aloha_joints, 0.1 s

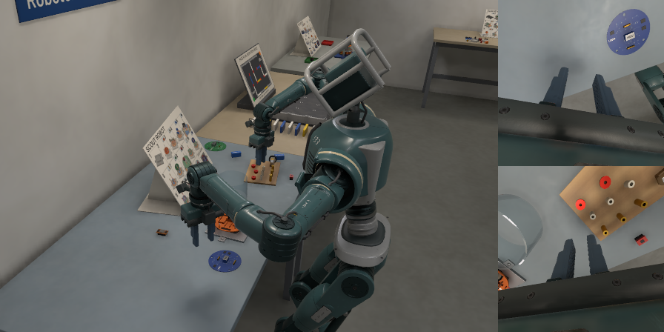R joints 116 57 -124 121 -84 73 77, 385 -243 964, 0 1 -100, -32 -95 -1, 19. L joints 118 83 -112 118 -84 94 -2, 358 379 1022, -1 0 -100, -60 -80 1, 37. Torso joints 413. Base. Camera -77 1322 1819, 27 -84 -48, -94 -33 4
[2.062, 1.452, -1.951, 2.067, -1.462, 1.643, -0.040, 0.34, 2.023, 0.996, -2.165, 2.110, -1.460, 1.267, 1.352, 0.17, 0.413, 0.000, 0.000, 0.000]

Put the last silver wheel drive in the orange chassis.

[2.061, 1.452, -1.952, 2.067, -1.464, 1.642, -0.040, 0.34, 2.019, 1.158, -2.161, 2.082, -1.498, 1.335, 1.539, 0.17, 0.414, 0.000, 0.000, 0.000]
